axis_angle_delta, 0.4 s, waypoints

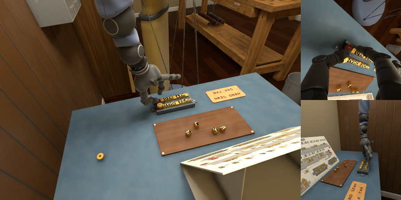R 141 -704 62, 15 31 -94, 41 85 34, 68, tips 0 -15 173, 15 24 178, -15 125 156. Base. Camera 353 -1179 528, -34 65 -68, 92 38 -10

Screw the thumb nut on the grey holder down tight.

position: 1.0 -3.4 0.0; rotation: -0.15 0.01 0.99 21.7; gripper: 7.8; thumb: 0.0 -1.1 0.4; middle: 0.0 0.1 -0.1
base: 0.0 0.0 0.0
